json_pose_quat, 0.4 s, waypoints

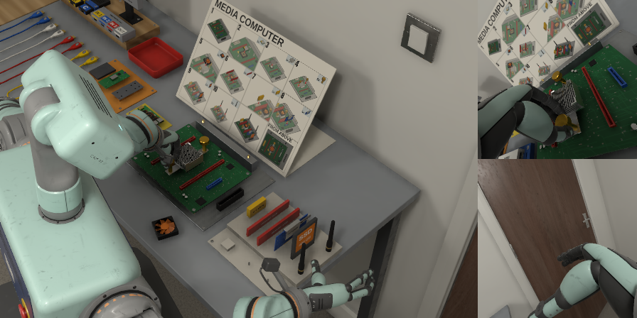R 439 -177 257, 72 60 -34, 67 -74 11, 81, tips 13 -10 103, 18 89 104, 3 90 105. L 351 387 64, 0 0 -100, -83 -56 0, 16, tips 14 -24 105, 17 -53 106, 3 -53 105. Base. Camera -85 -733 1306, 34 61 -72, 88 -48 1
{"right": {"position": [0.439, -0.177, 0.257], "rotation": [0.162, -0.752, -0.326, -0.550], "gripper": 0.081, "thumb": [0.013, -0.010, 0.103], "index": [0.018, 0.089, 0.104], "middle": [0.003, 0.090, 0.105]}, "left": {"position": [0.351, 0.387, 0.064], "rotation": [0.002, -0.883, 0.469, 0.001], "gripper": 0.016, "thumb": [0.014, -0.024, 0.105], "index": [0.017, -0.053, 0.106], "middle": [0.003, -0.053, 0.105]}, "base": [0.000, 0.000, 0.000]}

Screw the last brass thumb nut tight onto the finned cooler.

{"right": {"position": [0.439, -0.176, 0.257]}, "left": {"position": [0.349, 0.385, 0.063], "rotation": [0.000, -0.613, 0.790, 0.003], "gripper": 0.001, "thumb": [0.013, -0.038, 0.101], "index": [0.017, -0.044, 0.103], "middle": [0.003, -0.049, 0.104]}}
